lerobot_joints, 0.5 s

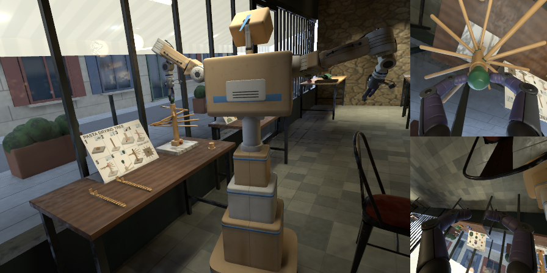R joints 64 125 -70 111 -49 25 -55, 244 -587 337, 53 16 -84, -72 60 -34, 23, tips 0 -20 130, 0 19 130. L joints 2 125 -19 97 -68 33 112, 241 600 360, 0 0 -100, -97 -25 0, 34, tips 0 25 131, 0 -25 131. Torso joints 586. Base. Camera -1306 -246 582, 89 36 -28, 35 -93 -8
{"right_j1.pos": 63.6, "right_j2.pos": 124.8, "right_j3.pos": -70.3, "right_j4.pos": 111.0, "right_j5.pos": -49.1, "right_j6.pos": 25.4, "right_j7.pos": -54.6, "right_grip.pos": 18, "right_thumb_x.pos": 0.0, "right_thumb_y.pos": -20.1, "right_thumb_z.pos": 130.0, "right_index_x.pos": 0.0, "right_index_y.pos": 19.2, "right_index_z.pos": 130.4, "left_j1.pos": 1.9, "left_j2.pos": 125.5, "left_j3.pos": -19.0, "left_j4.pos": 97.3, "left_j5.pos": -68.1, "left_j6.pos": 33.2, "left_j7.pos": 112.0, "left_grip.pos": 27, "left_thumb_x.pos": 0.0, "left_thumb_y.pos": 25.4, "left_thumb_z.pos": 130.7, "left_index_x.pos": 0.0, "left_index_y.pos": -24.9, "left_index_z.pos": 131.2, "t1.pos": 585.5, "forward.pos": 0.0, "left.pos": 0.0, "turn_left.pos": 0.0}

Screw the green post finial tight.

{"right_j1.pos": 63.6, "right_j2.pos": 124.8, "right_j3.pos": -70.3, "right_j4.pos": 110.9, "right_j5.pos": -49.1, "right_j6.pos": 25.4, "right_j7.pos": -54.6, "right_grip.pos": 18, "right_thumb_x.pos": 0.0, "right_thumb_y.pos": -20.7, "right_thumb_z.pos": 129.7, "right_index_x.pos": 0.0, "right_index_y.pos": 19.2, "right_index_z.pos": 130.5, "left_j1.pos": 1.3, "left_j2.pos": 126.4, "left_j3.pos": -19.9, "left_j4.pos": 97.5, "left_j5.pos": -66.4, "left_j6.pos": 33.8, "left_j7.pos": 102.6, "left_grip.pos": 13, "left_thumb_x.pos": 0.0, "left_thumb_y.pos": 10.6, "left_thumb_z.pos": 123.0, "left_index_x.pos": 0.0, "left_index_y.pos": -1.0, "left_index_z.pos": 118.4, "t1.pos": 585.5, "forward.pos": 0.0, "left.pos": 0.0, "turn_left.pos": 0.0}
